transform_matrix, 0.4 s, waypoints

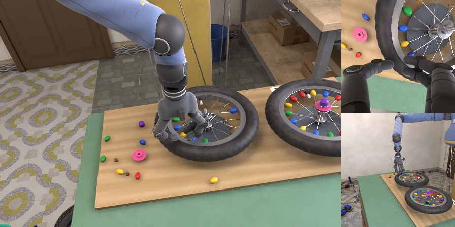R 735 -215 116, -3 1 -100, -6 100 1, 20, tips 0 -22 159, 15 21 160, -15 21 160. Camera 1359 -313 789, -74 9 -67, 22 97 -11
matrix: -0.997 -0.065 -0.034 0.735 -0.065 0.998 0.013 -0.215 0.033 0.015 -0.999 0.116; gripper: 0.020; thumb: 0.000 -0.022 0.159; index: 0.015 0.021 0.160; middle: -0.015 0.021 0.160

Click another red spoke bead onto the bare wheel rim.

matrix: -0.970 -0.244 -0.010 0.746 -0.244 0.970 0.004 -0.312 0.009 0.007 -1.000 0.100; gripper: 0.021; thumb: 0.000 -0.023 0.159
